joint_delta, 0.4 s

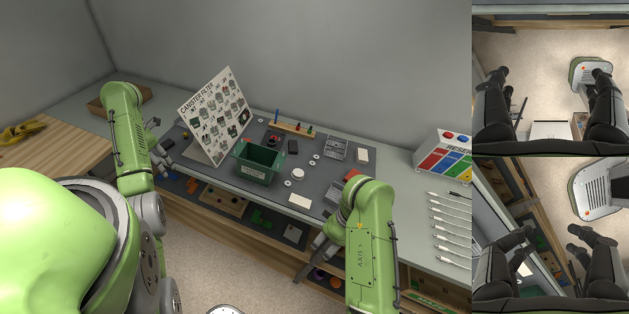R joints -16 -36 96 51 123 144 -20, 429 -100 904, 0 0 -100, -93 36 0, 55, tips 18 -35 146, 18 35 147, -18 35 147, -18 -36 146. L joints 46 -8 95 31 106 163 151, 383 505 988, 0 0 -100, 0 -100 0, 126, tips 18 74 147, 18 -74 147, -18 -74 147, -18 74 147. Torso joints 682. Base. Camera 101 36 1528, 60 31 -74, 46 -89 0

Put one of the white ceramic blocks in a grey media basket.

R498499501500499501501501t500500501i500500500m500500500r500500500 L502500500500501500499500 B583471626
